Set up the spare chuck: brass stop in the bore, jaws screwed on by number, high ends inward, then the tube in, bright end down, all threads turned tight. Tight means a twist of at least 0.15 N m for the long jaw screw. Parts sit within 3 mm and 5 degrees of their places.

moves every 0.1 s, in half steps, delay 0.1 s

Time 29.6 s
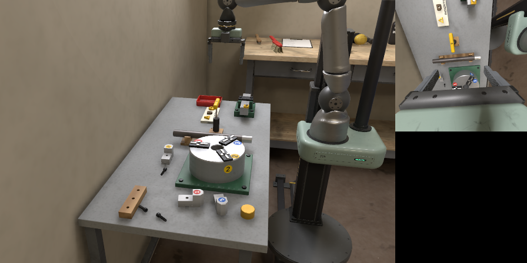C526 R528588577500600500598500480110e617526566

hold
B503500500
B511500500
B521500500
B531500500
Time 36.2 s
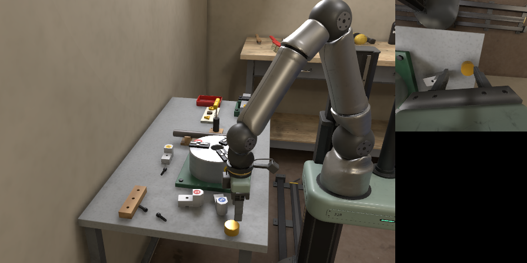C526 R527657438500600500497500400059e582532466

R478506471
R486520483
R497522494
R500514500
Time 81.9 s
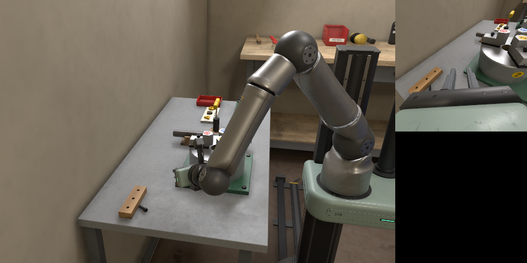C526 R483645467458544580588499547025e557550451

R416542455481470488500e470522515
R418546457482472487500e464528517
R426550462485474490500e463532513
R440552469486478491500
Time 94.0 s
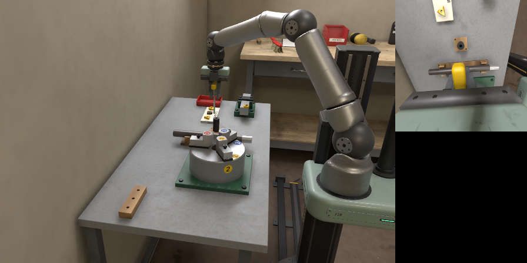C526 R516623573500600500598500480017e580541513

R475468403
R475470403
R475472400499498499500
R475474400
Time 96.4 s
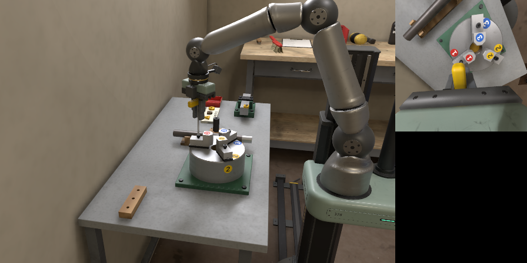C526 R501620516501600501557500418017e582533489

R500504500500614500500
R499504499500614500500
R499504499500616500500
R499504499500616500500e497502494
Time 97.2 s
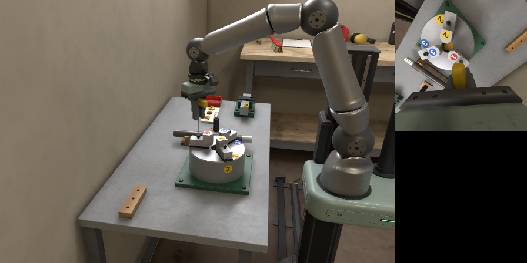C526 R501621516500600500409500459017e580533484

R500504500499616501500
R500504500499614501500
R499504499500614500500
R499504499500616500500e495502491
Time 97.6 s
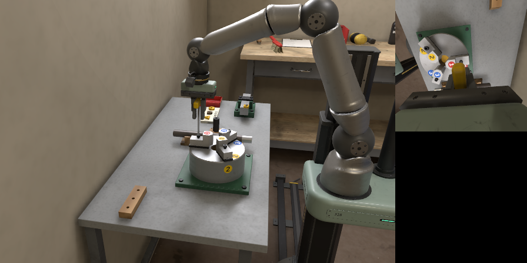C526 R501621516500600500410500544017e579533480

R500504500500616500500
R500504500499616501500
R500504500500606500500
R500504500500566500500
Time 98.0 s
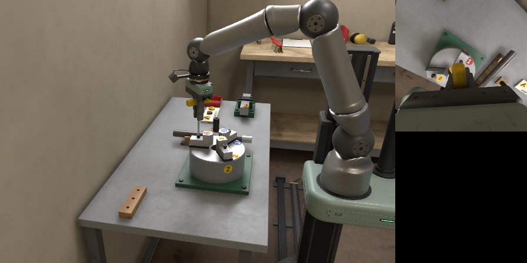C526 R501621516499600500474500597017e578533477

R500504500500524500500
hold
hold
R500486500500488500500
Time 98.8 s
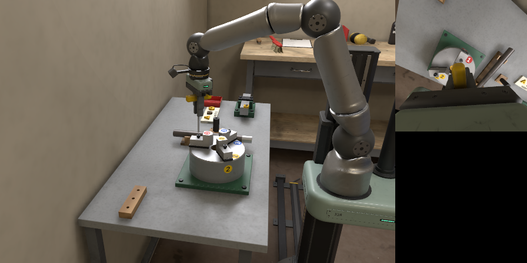C526 R501617516499600500442500581017e579533478

R500498500500388500500
R499500499500388500500e505498520
R500500500499386499500
R501498501499386499500
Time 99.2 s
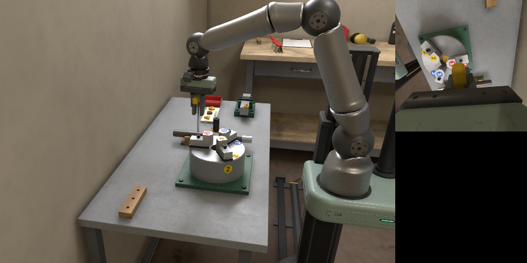C526 R501617516500600499400500508017e580532482

R500500497500386500500
R500500500500388500500
R501500501500386500500
R500500500500386500500
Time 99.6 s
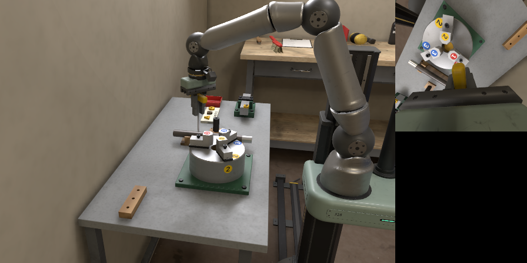C526 R501617516501600499438500422017e581532484

R501500499500386500500
R500500500500386500500
R500500500500388500500
R501500501500388500500e505500517
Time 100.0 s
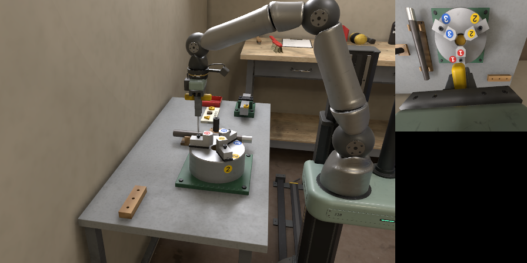C526 R501617516501600500509500400017e582532486

R501500501500386500500
R500498503500386500500
R499500499500386500500
R500500500500388500500
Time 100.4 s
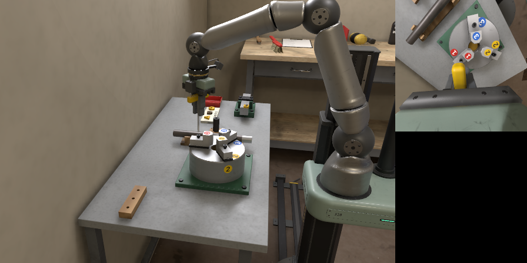C526 R501617516501600500588500452017e583532489

R500500500500388500500
R500500500500386500500
R500500500500386500500
R500500500500386500500e508500517
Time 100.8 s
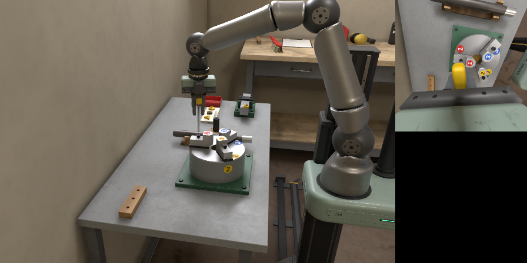C526 R501617516500600501596500526017e584532491

R500500500500394500500
R499500501499434501500
hold
R500498500500498500500
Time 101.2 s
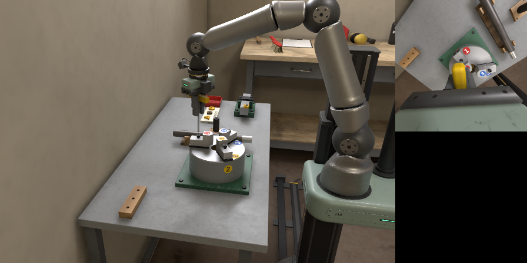C526 R501617516500600500571500570017e585532493

hold
R500500500
R500508500
R500516500
R500518500
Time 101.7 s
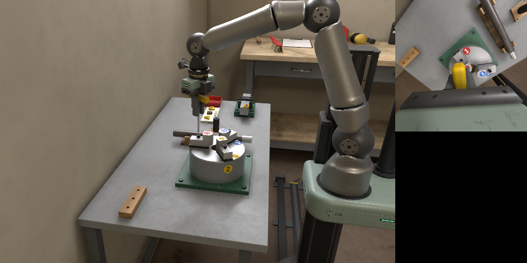C526 R501618516500600500571500570017e584533493

R500516500500506500500
R500510500500548500500
R500504500500594500500
R500502500500612500500
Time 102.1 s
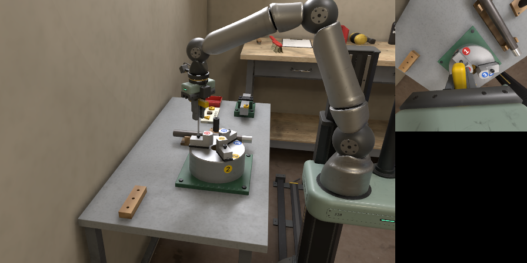C526 R501621516500600500587500549017e583533492

R500502500500614500500
R500502500500616500500
R500502497500616500500
R499502499500616500500e496500493
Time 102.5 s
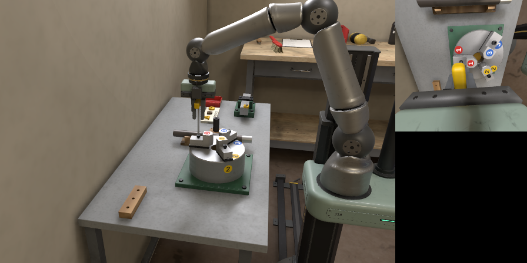C526 R501621516500600500593500464017e582533489

R499500499500614500500
R500500500499614501500
R499502499499616501500
R499502499500616500500
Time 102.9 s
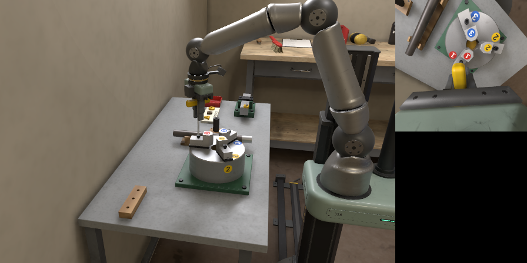C526 R501621516500600500531500405017e581533487

R499502499500616500500
R499502499499616501500
R499502499499616501500e499500493
R499502499500616500500
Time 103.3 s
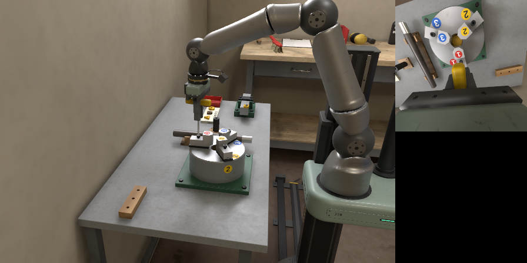C526 R501621516500600500446500416017e580533484

R499502499500614500500
R499502499500614500500
R500502500499616501500
R500502500499616501500
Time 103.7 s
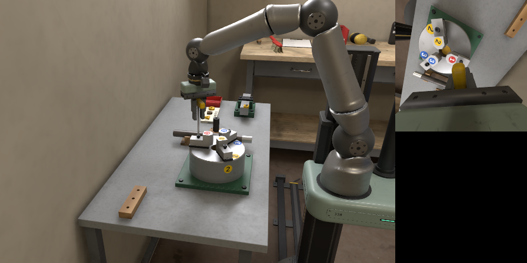C526 R501621516500600500401500489017e579533481

R500502500500616500500e497502491
R499502499500616500500
R500502500500616500500
R500502500500616500500
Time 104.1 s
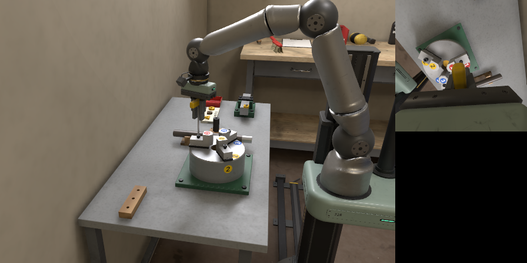C526 R501621516500600500429500570017e578533478

R500502500500608500500
R500500500500566500500
R500500500500522500500
hold
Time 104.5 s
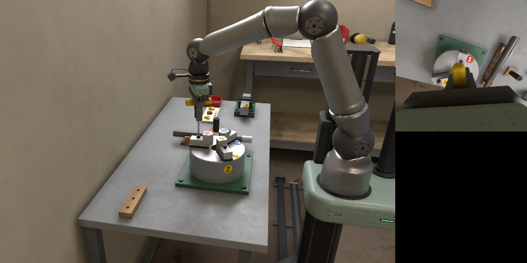C526 R501621516500600500484500599017e577534476

hold
R500484500500488500500
R500468500500472500500
R500474500500438500500
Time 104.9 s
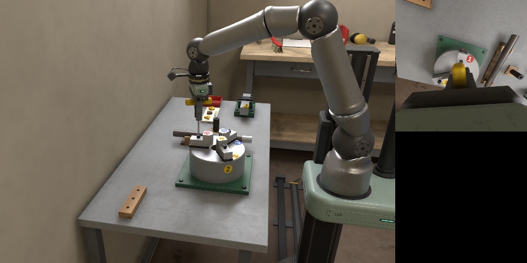C526 R501619516500600500478500597017e578533476

R499492499500404500500
R500500500500390500500
R501500501500388500500e508498520
R500500500500386500500
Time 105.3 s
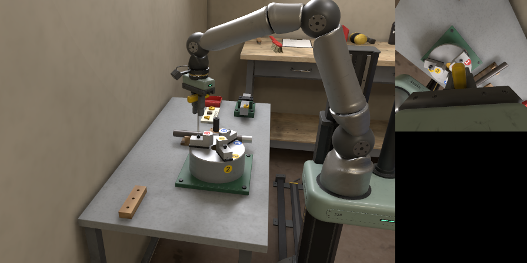C526 R501616516499600500419500559017e580533479

R500500500500386500500
R500500500500388500500
R501500501500386500500
R500498500500386500500
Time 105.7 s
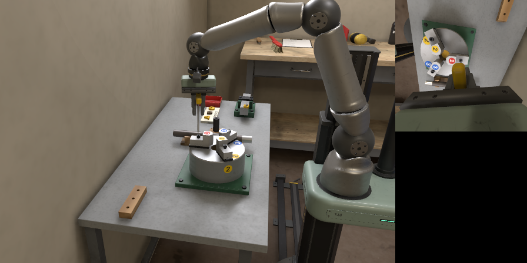C526 R501617516500600500403499476017e581532482

R500500500500386500500
R500500500501388499500
R500500500501388499500
R500500500500386500500e505498517
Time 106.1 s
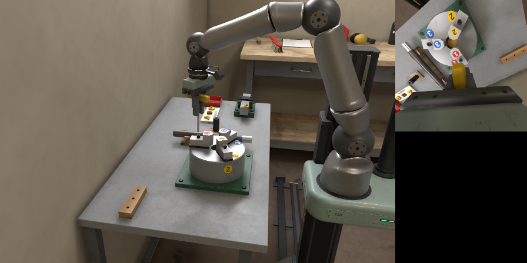C526 R501617516500600500456500410017e581532484

R501500501500386500500
R501498501500386500500
R500500497500386500500
R500500500500386500500
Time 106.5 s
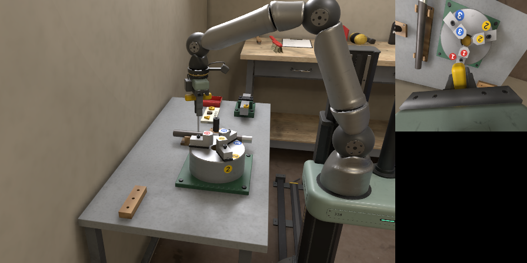C526 R501617516500600500551500414017e582532487

R500500500500388500500
R500500500500388500500
R500500500500386500500
R499500501500386500500e505502517
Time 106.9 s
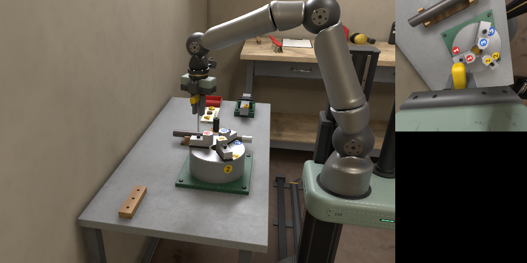C526 R501617516500600500596500472017e583532489

R500500500500386500500
R501498501500388500500
R499498499500396500500
R500500500500434500500
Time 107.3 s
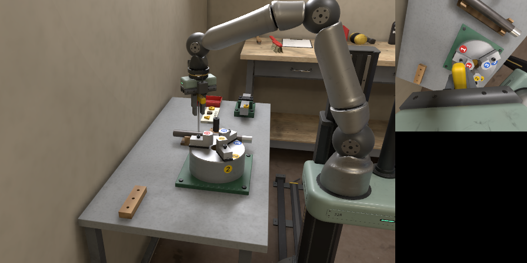C526 R501616516500600500583500555017e584532492

R500500500
hold
R500500500500500500500
hold
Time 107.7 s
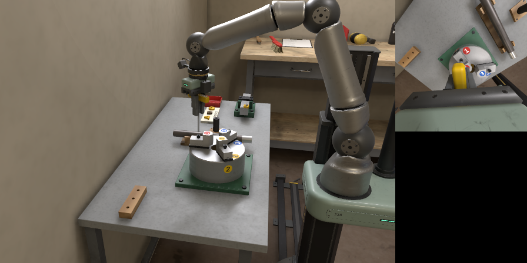C526 R501617516500600500571500570017e584532492

R500502500
R500508500
R500516500
R500520500
R501520501500508500500
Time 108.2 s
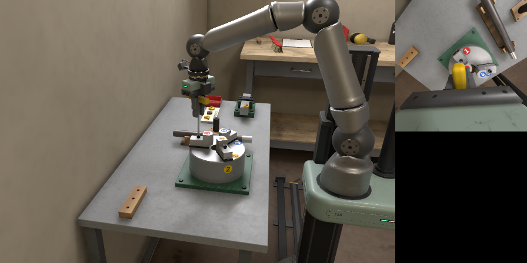C526 R501619516500600500571500570017e583533492

R501512501500548500500
R500504500500592500500
R500502500500612500500
R500502500500616500500
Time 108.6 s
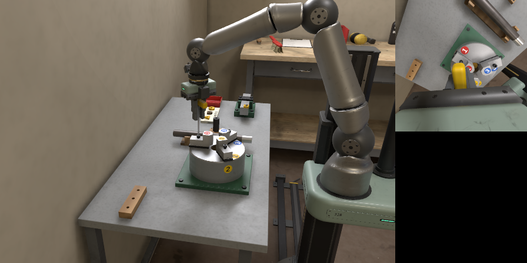C526 R501621516500600500595500530017e582533490

R500502500500616500500e496500493
R500502500501618499500
R500502500500616500500
R500502500500616500500
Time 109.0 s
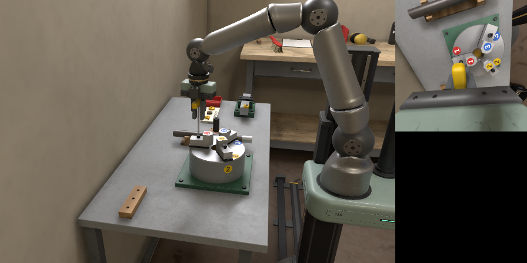C526 R501621516500600500583500444017e581533488

R500502500500616500500
R500502500500614500500
R500502500500614500500
R500502500500616500500
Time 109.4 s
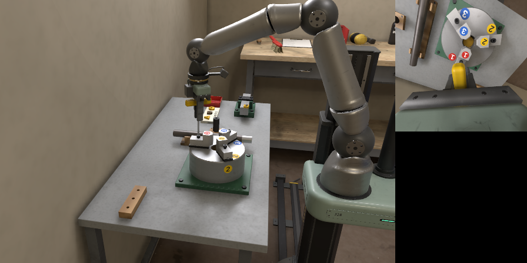C526 R501621516500600500510500400017e580533485

R499502499500616500500e496500493
R500502500500616500500
R500502500500616500500
R500502500500616500500
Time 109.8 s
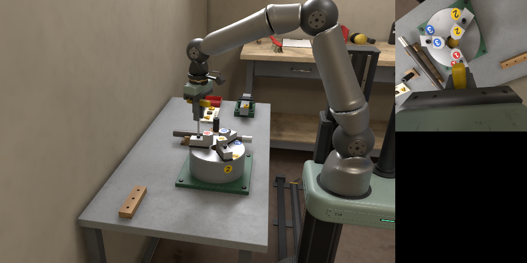C526 R501621516500600500429500430017e579533482

R500502500500616500500
R500502500500616500500
R500502500500616500500
R499502501500616500500e493502490
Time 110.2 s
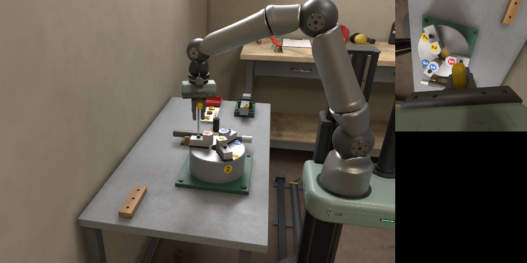C526 R501621516500600500401500511017e578533479

R499502501500616500500
R500502500500616500500
R500502500501616499500
R500502500500606500500
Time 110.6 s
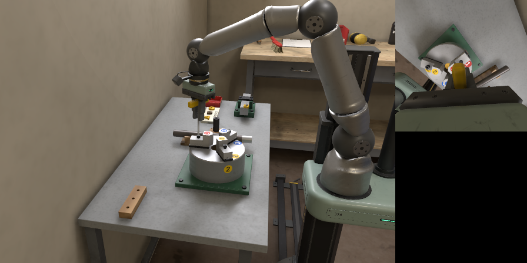C526 R501621516500600500446500584017e576534476

R500502500500566500500
hold
hold
hold
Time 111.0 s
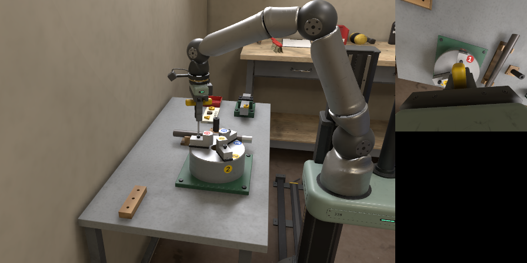C526 R501621516500600500484500599017e576534474

R500484500500488500500
R500470500500472500500
R500476500500438500500
R499492501500404500500
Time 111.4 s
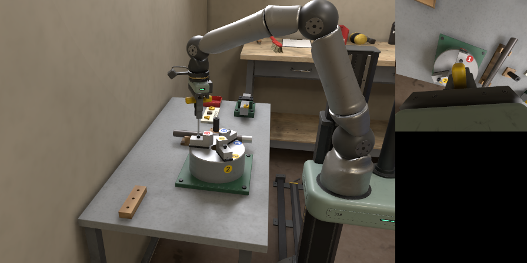C526 R501617516500600500468500595017e578533475

R500498500500388500500e509498521
R501498499500388500500
R500498500500388500500
R499500499500386500500
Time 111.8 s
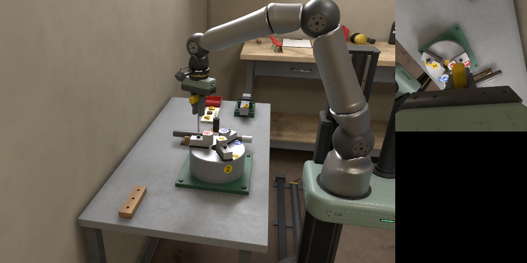C526 R501617516500600500408500540017e579533479

R500500500500386500500
R500500500499388499500
R500500500500386500500
R501500501500386500500
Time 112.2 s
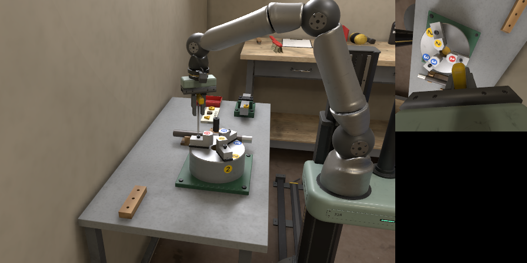C526 R501617516500600500410500455017e580533481

R503498500500386500500
R500500500500386500500
R500500500500388500500e505498517
R500500500500388500500
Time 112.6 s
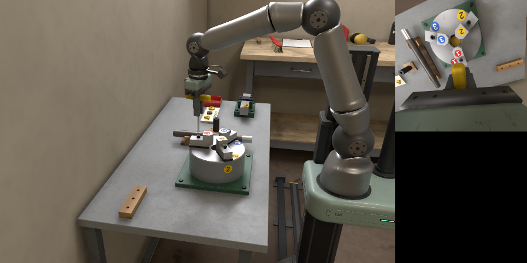C526 R501617516500600500487500401017e581532484

R499500501500386500500
R500500500500386500500
R500500500500386500500
R500500500500386500500
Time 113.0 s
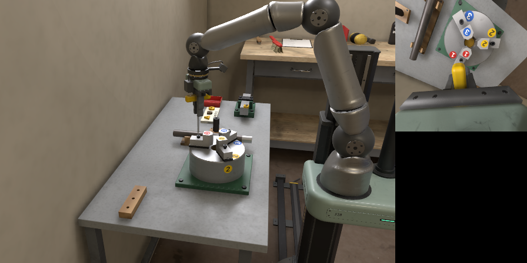C526 R501617516500600500560500420017e582532487

R500500500500388500500
R500500500500388500500
R500500500500386500500
R500500500500386500500e508500517
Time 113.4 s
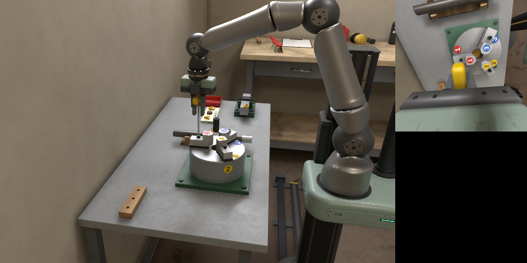C526 R501617516500600500600500494017e583532488

R500500500500386500500
R500498500500394500500
R499500499499436501500
R500500500499478501500
